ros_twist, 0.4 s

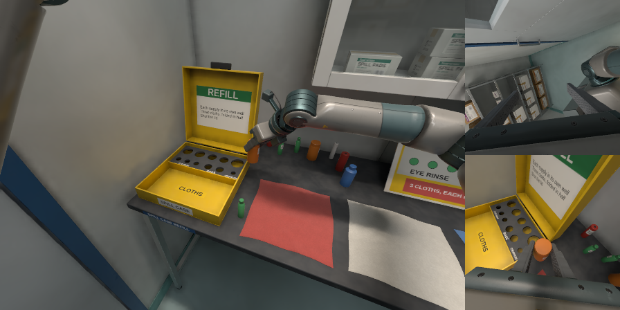R 697 -98 140, 57 30 -77, 47 -88 0, 41. L 48 290 666, -63 24 -73, 63 -39 -67, 128. Base. Head -2 36. Camera 142 -4 509, 81 -3 -59, -4 -100 0

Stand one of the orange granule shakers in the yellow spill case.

right_twist: {linear: {x: 0.065, y: 0.155, z: 0.001}, angular: {x: -0.01, y: -0.01, z: 0.13}}
right_gripper: {position: 0.038}
left_twist: {linear: {x: 0.000, y: 0.002, z: 0.000}, angular: {x: 0.00, y: 0.00, z: 0.00}}
left_gripper: {position: 0.128}
cmd_vel: {linear: {x: 0.000, y: 0.000}, angular: {z: 0.000}}
head: {pan: 0.00, tilt: 0.00}
